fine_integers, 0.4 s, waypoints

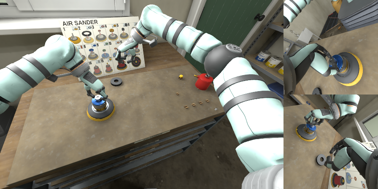R 649 -151 165, 0 1 -100, 18 98 1, 4, tips 14 27 90, 15 51 92, 5 36 62. L 536 -5 96, 0 0 -100, 65 76 0, 12, tips 18 -22 91, 15 -56 92, 5 -38 53. Base. Head -21 36. Camera 195 -33 478, 60 -29 -74, -35 -93 8
64889,-15105,16535,-2768,-31271,-101,445,1429,2685,9013,1493,5142,9169,541,3638,6233,53617,-540,9629,10813,29468,-64,1237,1804,-2158,9055,1478,-5552,9158,548,-3759,5318,0,0,0,-3687,6207

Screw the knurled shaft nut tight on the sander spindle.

64869,-15078,16534,-2771,-31272,-91,440,1437,2692,9013,1486,5138,9170,539,3647,6253,53629,-520,9597,10805,29471,-68,1919,1503,-1712,9054,1431,-6100,9160,548,-3637,6011,0,11,4,-3684,6207
